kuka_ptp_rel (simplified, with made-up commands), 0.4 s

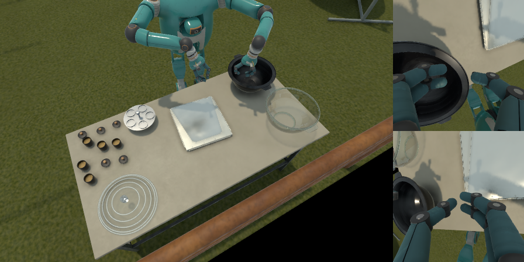R joints 97 50 -75 97 -92 58 -22, 544 -12 248, 27 41 -87, 7 -91 -41, 5, tips 0 -11 146, 12 10 147, -12 10 147. L joints 88 59 -65 77 -80 88 -66, 554 224 226, -4 -20 -98, -21 -96 20, 36, tips 0 28 130, 12 -25 130, -12 -25 130. Torso joints 468. Base. Camera 1452 -292 1185, -51 12 -85, 24 97 0

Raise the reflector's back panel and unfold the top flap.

R: PTP_REL {A1 0.11, A2 -0.05, A3 0.01, A4 0.07, A5 -0.03, A6 0.09, A7 0.16}
R: GRIP(5.2)
L: PTP_REL {A1 -0.05, A2 0.10, A3 0.03, A4 0.07, A5 0.03, A6 -0.03, A7 -0.04}
L: GRIP(36.6)
SET_base({forward 21.1, left -30.4, turn_left 0.98})
